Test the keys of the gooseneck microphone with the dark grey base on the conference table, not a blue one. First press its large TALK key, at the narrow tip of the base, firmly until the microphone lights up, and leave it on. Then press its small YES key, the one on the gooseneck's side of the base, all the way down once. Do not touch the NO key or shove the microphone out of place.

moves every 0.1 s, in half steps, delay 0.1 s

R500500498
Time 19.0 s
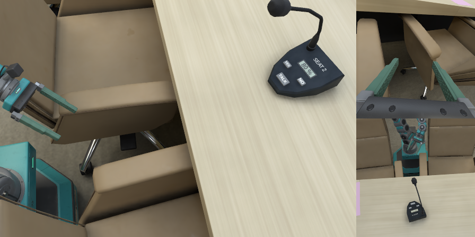C561 R431685349580552470474485405080e340628325

R502494498
R502482500e500482500
R500468500e500466502
R500456498e500458500
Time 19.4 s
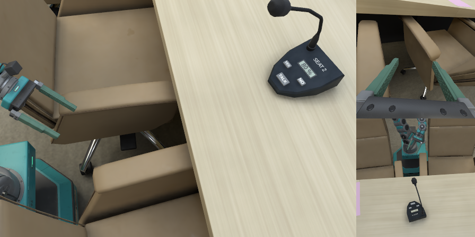C561 R431680349580552470474485405080e340624325

R502450498e501458496
R502456498e500460498
R500462498e500460500
R500460498e500460500
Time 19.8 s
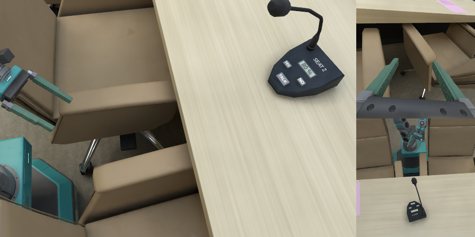C561 R431670349580552470474485405080e340615324

R500462498e500460500
R500460498e500460500
R502464498e500462502
R502476498e499468506
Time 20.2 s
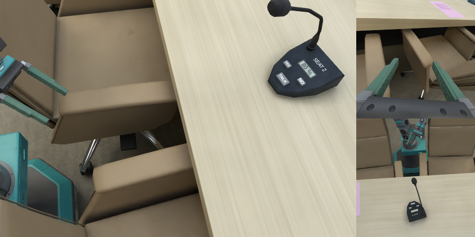C561 R431662349580552470474485405080e340606325

hold
hold
hold
hold
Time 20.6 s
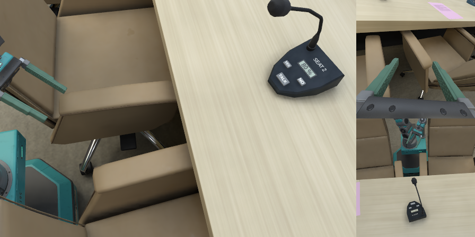C561 R431661349580552470474485405080e340604325

hold
R507504497504498499460
R515508497511496496460
R527510500518496494460
R541512501524496493500
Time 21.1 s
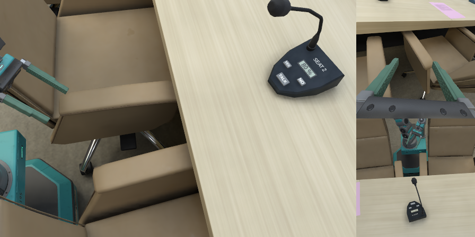C561 R433662349581552474475491404075e338605324

R554512504528496492460e505504503
R564510506533500491460e513502517
R574508510535502491460e518502541
R581504512533504491460
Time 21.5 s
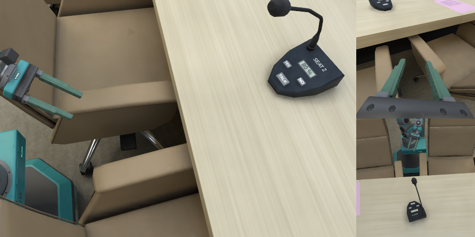C561 R445664350584551484474513404039e341606330

R589500514533506491466
R593498515535508491500
R597496516537510492500
R599494516537512492500
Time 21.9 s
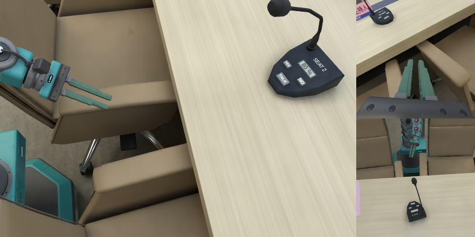C561 R465665354586550490469537412003e354605343

R601492516535512491500
R602490521535512491500
R604488521534514493500
R602488521534514493500
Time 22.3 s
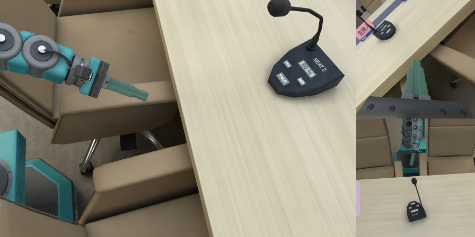C561 R488663358587548493462559429000e375605350

R604486521532514493500
R604486521532516493500
R603484523534516495500
R603482523534514495500
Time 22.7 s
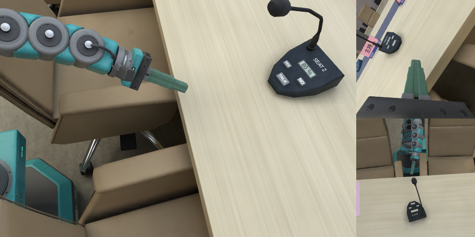C561 R511660363587548494455575451000e397607352

R603480525534514495500
R601480525533514497500
R595480523530514496500
R585480521527512498500
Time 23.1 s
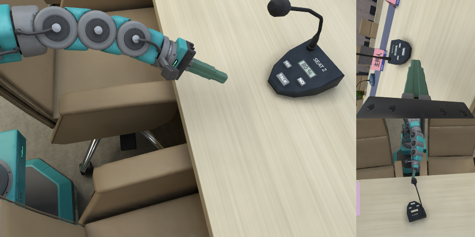C561 R534657368586550497451583476000e418611352

R570480518525508499500
R557482513520504500500
R537484508515500499500
R521490505510500500500
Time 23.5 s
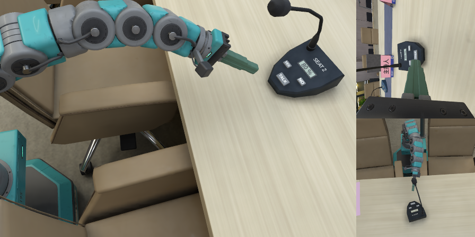C561 R549654372585553501448585492000e431616352

R508492500506500499500
hold
hold
hold
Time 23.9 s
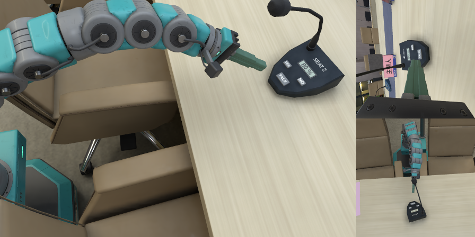C561 R551653372585552503448585495000e432617352

hold
hold
R498496498
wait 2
R515504497
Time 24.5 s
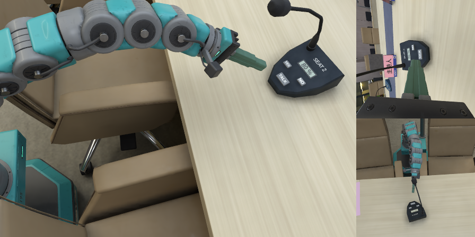C561 R551653372585552503448585495000e432617352

R531512497
R548524498
R556532498
R552528497
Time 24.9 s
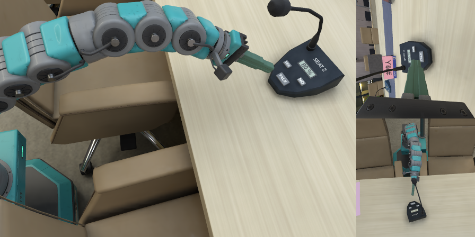C561 R559657372585553503447585495000e442625354

R539524500
R525514499
R516516500
R510512500
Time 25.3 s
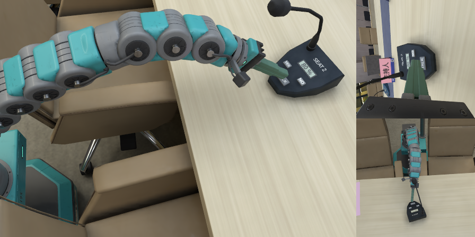C561 R567662372585553503447585495000e448631357

R504508501
R500504498
R500506498
R500506500
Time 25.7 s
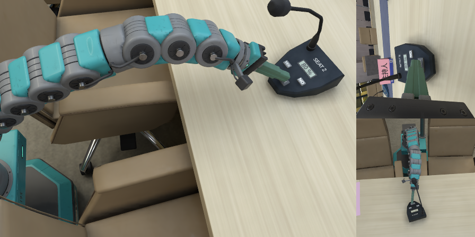C561 R568665373585552503448585495000e448632357

R500506500
R500506500
R500508500
R500508500
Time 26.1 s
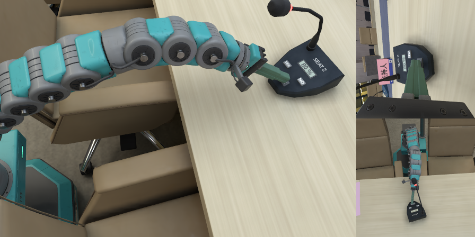C561 R568666373586552503448586495000e449633357

R500508498
R498502498
R497492497
R496482501
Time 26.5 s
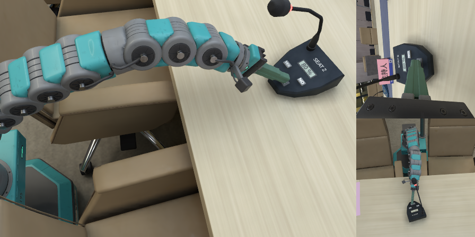C561 R568666373586552503448586495000e448632357

R496472507
R505472524
R514478540
R515492542
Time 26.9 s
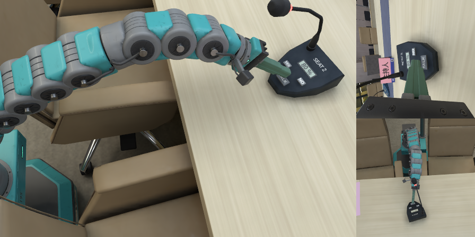C561 R569661377585552503448585495000e451635362

R514498530
R508498512
hold
hold
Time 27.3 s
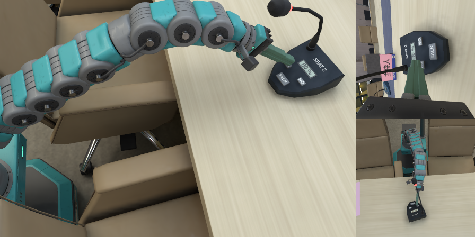C561 R571661383585553503448585495000e454639366

hold
R500502500
R502508502
R502508500
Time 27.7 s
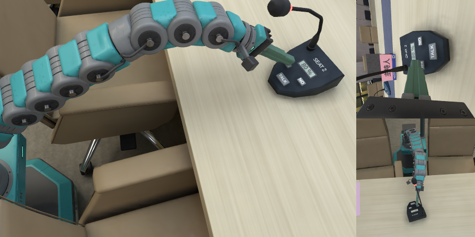C561 R571662383585552503448585495000e454640367

R500506498
R500506498e503510505
R500506500e503512507
R500508500e503510503
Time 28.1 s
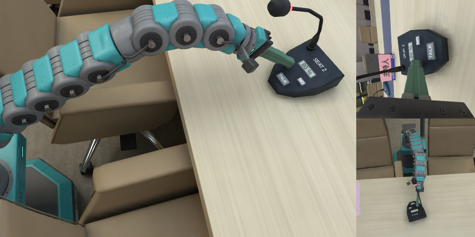C561 R572663383585552503448585495000e454640367

R500508498e504508501
R500510498e505510503
hold
R498500498
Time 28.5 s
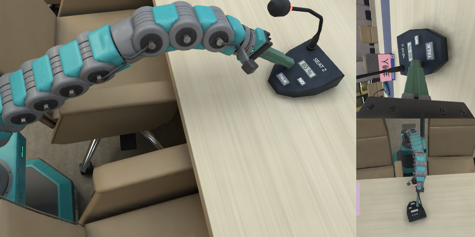C561 R572664384586551503449586495000e454641367

R495490497
R487482495
R477476495500500500540
R459476493500500500540
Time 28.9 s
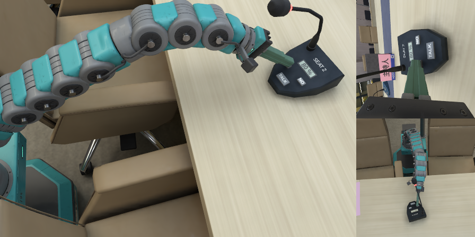C561 R570662383585552503448585495000e451637366

R440478493500500500540
R427474496500500500540
R419474494502500502540
R420474492502500502540
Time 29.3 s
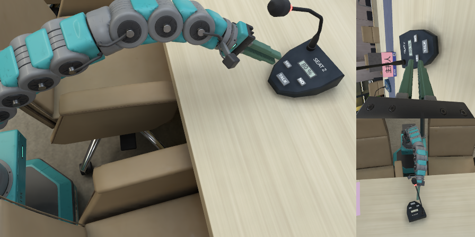C561 R557657383586551503449586495018e436622360

R422478493499500504540
R435482496499500504540
R453484498502498502539
R470494497
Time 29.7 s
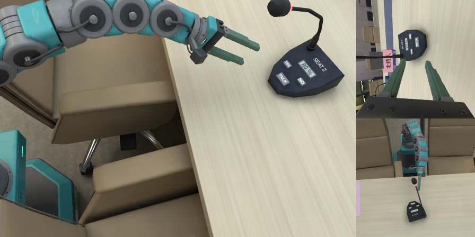C561 R541653382586551503449586494054e423613357

R482496496
R490494498
hold
hold
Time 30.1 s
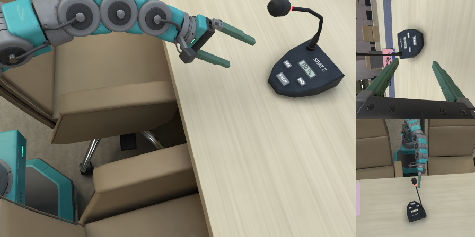C561 R538653382585552504448585495080e421612356

R498498498
hold
hold
hold
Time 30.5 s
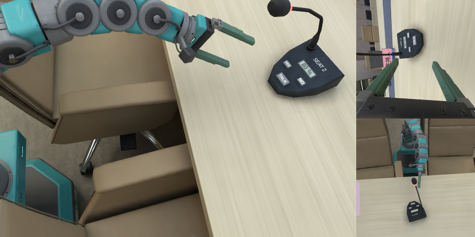C561 R538653382585552504448585495080e421612356

hold
hold
hold
hold
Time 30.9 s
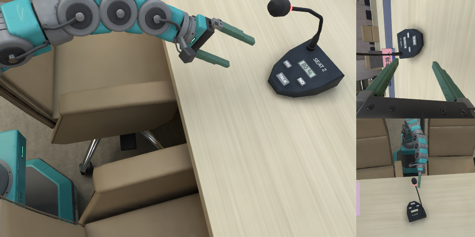C561 R538653382585552504448585495080e421612356

hold
hold
hold
hold
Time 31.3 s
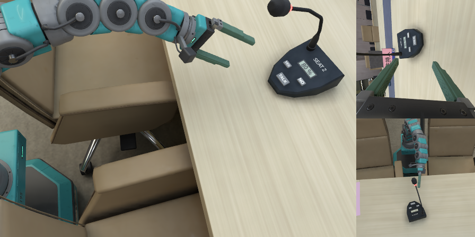C561 R538653382585552504448585495080e421612356

hold
hold
hold
hold
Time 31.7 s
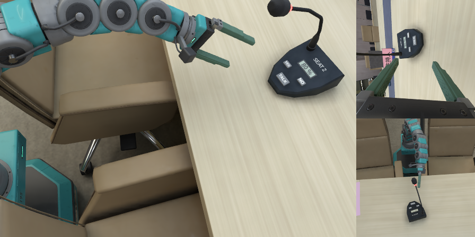C561 R538653382585552504448585495080e421612356

done
